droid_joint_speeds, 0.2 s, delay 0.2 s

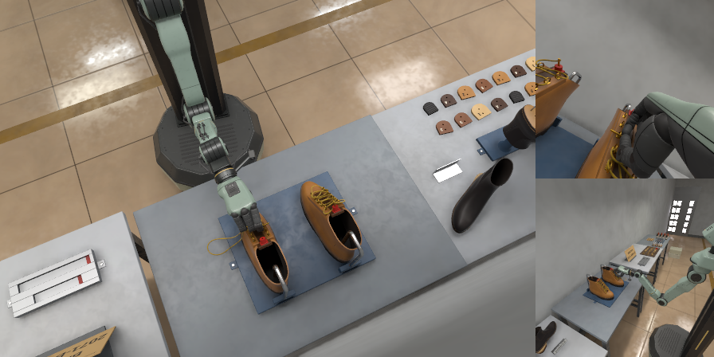R joints -7 21 112 7 -51 0, 772 130 139, 68 22 -70, 70 7 71, 0, tips 22 48 129, 25 64 131, 8 53 80, -14 50 72. Torso joints 460. Camera 1082 100 1236, -38 8 -92, 23 97 -2

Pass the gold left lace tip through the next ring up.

[0.00, 0.00, 0.00, 0.00, 0.00, 0.00, 1.00, 0.000, 0.000, 0.000, -0.001, 0.005, -0.002, -0.005, 0.000, 0.010, 0.000, -0.003, 0.005, 0.000]
